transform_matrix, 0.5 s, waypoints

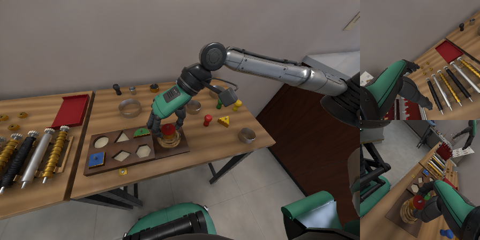R 379 -61 94, -1 0 -100, -12 99 0, 39, tips 15 20 124, 24 74 125, 6 75 125, -10 42 56, -22 42 51. L 417 473 229, 0 0 -100, -100 0 0, 96, tips 15 12 123, 21 -106 124, 4 -106 125, -13 -107 122, -28 -104 102. Base. Camera 171 -23 397, 60 -21 -77, -26 -96 6
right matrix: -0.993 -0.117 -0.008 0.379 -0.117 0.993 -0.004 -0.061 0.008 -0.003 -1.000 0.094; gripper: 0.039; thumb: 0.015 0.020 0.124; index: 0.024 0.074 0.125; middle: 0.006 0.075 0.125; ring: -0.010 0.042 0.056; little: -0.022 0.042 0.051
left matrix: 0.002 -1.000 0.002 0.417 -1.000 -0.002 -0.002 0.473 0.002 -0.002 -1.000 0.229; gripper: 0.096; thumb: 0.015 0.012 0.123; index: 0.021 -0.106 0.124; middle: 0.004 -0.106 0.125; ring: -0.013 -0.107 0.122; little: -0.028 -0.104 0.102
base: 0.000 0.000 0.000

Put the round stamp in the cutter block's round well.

right matrix: -0.915 0.404 -0.002 0.422 0.404 0.915 0.004 0.127 0.004 0.003 -1.000 0.085; gripper: 0.025; thumb: 0.015 0.033 0.121; index: 0.024 0.067 0.124; middle: 0.006 0.068 0.124; ring: -0.011 0.042 0.057; little: -0.021 0.042 0.051
left matrix: 0.002 -1.000 0.002 0.417 -1.000 -0.002 -0.003 0.473 0.003 -0.002 -1.000 0.228
